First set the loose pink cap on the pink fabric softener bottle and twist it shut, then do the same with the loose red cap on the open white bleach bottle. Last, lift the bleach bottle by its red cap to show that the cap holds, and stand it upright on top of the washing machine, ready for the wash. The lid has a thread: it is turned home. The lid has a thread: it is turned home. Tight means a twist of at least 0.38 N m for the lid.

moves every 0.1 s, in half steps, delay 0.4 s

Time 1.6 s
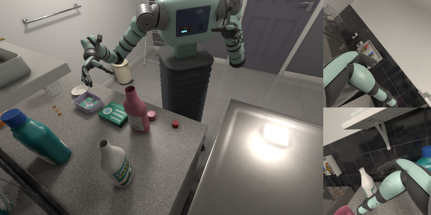C546 R436585374573542446445490417081t513490603i518589604m503590605e422613474 L554556394420483442442496581081t513510603i518411604m503411605e609623463

R523534501508490503500
R516516496
R509504497503498500500
hold
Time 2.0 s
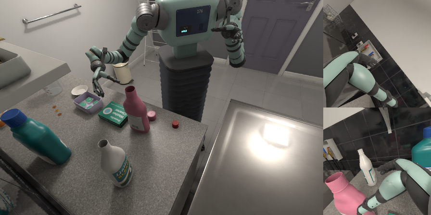C546 R438603381577548457452497412081t513490603i518589604m503590605e428616485 L554556394420483442442496581081t513510603i518411604m503411605e609623464

hold
hold
R501496501
R501496501
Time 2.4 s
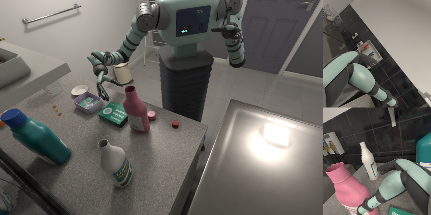C546 R441607381578550462456500410081t513490603i518589604m503590605e428617485 L554556394420483442442496581081t513510603i518411604m503411605e609623464

R503494503
R503492503
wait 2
R503498500
R509502497
